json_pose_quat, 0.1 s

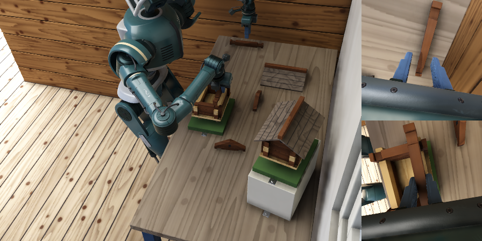R 353 -32 172, -7 37 -93, 99 15 -1, 17. L 262 514 83, 1 -1 -100, -17 99 -1, 36. Base. Camera 924 -1248 1359, -38 59 -71, 88 47 -8
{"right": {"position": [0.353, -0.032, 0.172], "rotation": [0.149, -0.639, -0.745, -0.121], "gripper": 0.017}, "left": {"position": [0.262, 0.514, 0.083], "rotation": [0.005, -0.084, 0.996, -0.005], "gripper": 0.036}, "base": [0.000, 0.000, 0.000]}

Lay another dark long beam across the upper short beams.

{"right": {"gripper": 0.000}, "left": {"position": [0.256, 0.526, 0.073], "rotation": [0.003, -0.084, 0.996, -0.002]}}
